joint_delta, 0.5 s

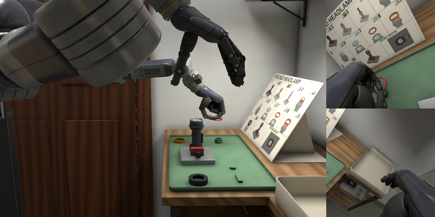R joints 41 103 -55 112 79 -106 67, 433 -130 316, 0 0 -100, 100 0 0, 96, tips 15 -12 123, 21 106 124, 4 106 125, -13 107 122, -28 104 102. L joints 75 80 -86 95 59 -63 35, 531 391 109, 1 0 -100, -98 -20 -1, 0, tips 17 -38 106, 19 -52 108, 6 -45 63, -10 -42 56, -22 -42 51. Torso joints 544. Base. Camera 357 -712 372, -1 98 -19, 100 1 -2

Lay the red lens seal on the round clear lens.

R500501501498501499499500 L479548539707470325753500t501493496i501506496m500500500r500501501l500500500 T499 B500500500
